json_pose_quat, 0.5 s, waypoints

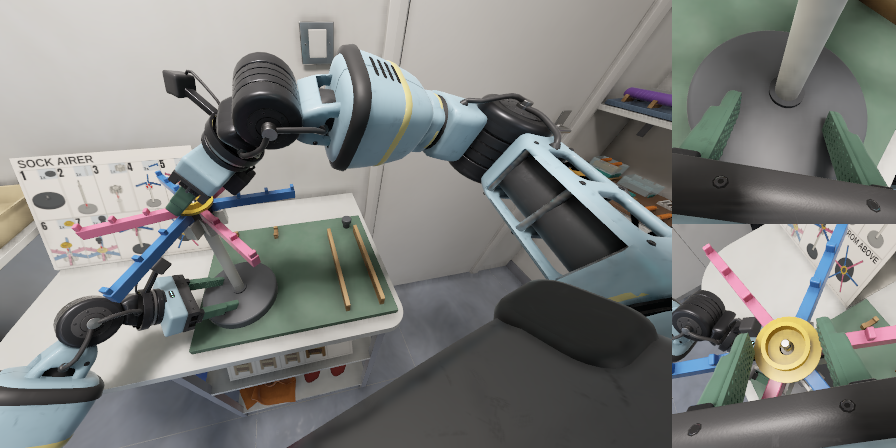R 537 46 319, 43 62 -65, 82 -57 1, 54. L 529 78 60, 24 -78 -58, -96 -29 0, 70. Base. Head -26 43. Camera 177 -36 523, 66 -32 -68, -43 -90 0
{"right": {"position": [0.537, 0.046, 0.319], "rotation": [0.190, -0.804, -0.425, -0.370], "gripper": 0.054}, "left": {"position": [0.529, 0.078, 0.060], "rotation": [0.275, 0.713, -0.529, 0.370], "gripper": 0.070}, "base": [0.000, 0.000, 0.000], "head": [-0.446, 0.746]}

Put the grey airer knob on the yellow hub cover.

{"right": {"position": [0.535, 0.010, 0.348], "rotation": [0.193, -0.805, -0.423, -0.369], "gripper": 0.052}, "left": {"rotation": [0.272, 0.715, -0.531, 0.366]}, "head": [-0.437, 0.746]}
